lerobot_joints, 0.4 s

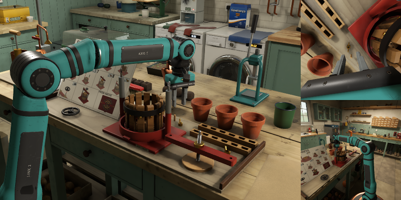R joints -6 7 87 0 85 -79, 732 66 115, -1 0 -100, -100 9 1, 33. Camera 15 -969 660, 45 80 -39, 87 -49 0
{"j1.pos": -5.7, "j2.pos": 7.5, "j3.pos": 87.3, "j4.pos": -0.2, "j5.pos": 85.5, "j6.pos": -79.3, "grip.pos": 30}

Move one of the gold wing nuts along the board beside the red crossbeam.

{"j1.pos": -5.1, "j2.pos": 8.3, "j3.pos": 92.5, "j4.pos": 0.0, "j5.pos": 79.0, "j6.pos": -72.3, "grip.pos": 30}
